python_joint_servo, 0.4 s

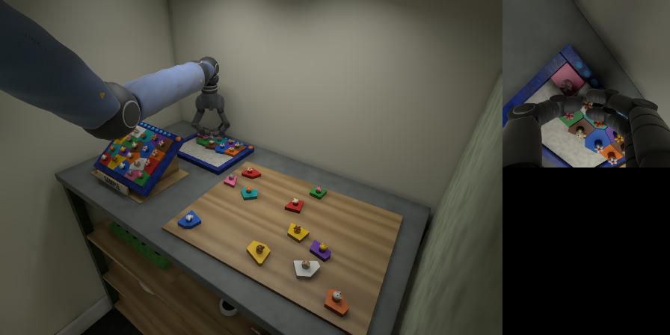R joints 41 2 2 50 1 -91 63, 992 -283 34, 0 -1 -100, 39 -92 0, 4, tips 0 -17 158, 15 9 160, -15 10 160. Torso joints 925. Base. Camera -20 -671 563, 82 18 -54, 23 -97 2
arm.servo_j([0.720, 0.035, 0.027, 0.866, 0.018, -1.584, 1.107])
arm.gripper.move(0.004)
arm.move_thumb(0.000, -0.017, 0.158)
arm.move_index(0.015, 0.009, 0.160)
arm.move_middle(-0.015, 0.010, 0.160)
torso.move(0.925)
base.move(0.000, 0.000, 0.000)

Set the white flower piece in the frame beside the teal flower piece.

arm.servo_j([0.715, 0.034, 0.026, 0.864, 0.020, -1.576, 1.107])
arm.gripper.move(0.000)
arm.move_thumb(0.000, -0.014, 0.157)
arm.move_index(0.015, 0.008, 0.160)
arm.move_middle(-0.015, 0.007, 0.158)
